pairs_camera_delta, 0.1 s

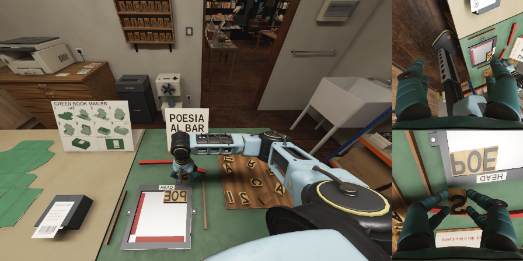R -51 205 592, 0 72 70, -99 -7 8, 29, tips 19 -23 130, 19 23 131, -19 23 131, -19 -22 131. L -474 280 149, 35 55 76, 28 -84 47, 112, tips 19 66 131, 19 -66 131, -19 -66 131, -19 66 131. Base. Camera 654, 0 -72 -70

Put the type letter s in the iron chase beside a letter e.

R: position x=-16 y=+3 z=-4 rotation rx=+0.3 ry=-4.3 rz=-3.6 grip=-15 thumb thumb_x=+0 thumb_y=+8 thumb_z=-2 index index_x=+0 index_y=-14 index_z=-5 middle middle_x=+0 middle_y=-14 middle_z=-5 ring ring_x=+0 ring_y=+14 ring_z=-5 | L: position x=+0 y=+0 z=+0
